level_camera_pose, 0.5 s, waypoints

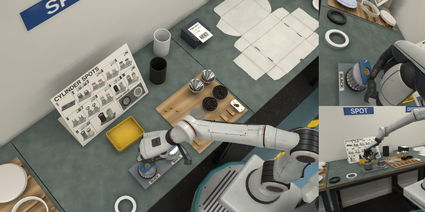R 31 1479 477, 0 100 -1, -99 0 -13, 0, tips 23 51 154, 26 79 157, 9 64 89, -14 61 79, -31 60 72. Base. Camera 1566, 4 89 45, 100 -4 0
R508870369500600499401500487000t500500500i500500500m500500500r500500500l500500500 B500500500

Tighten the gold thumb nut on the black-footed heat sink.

R508870369499600500404499529000t502508497i501492496l501500500
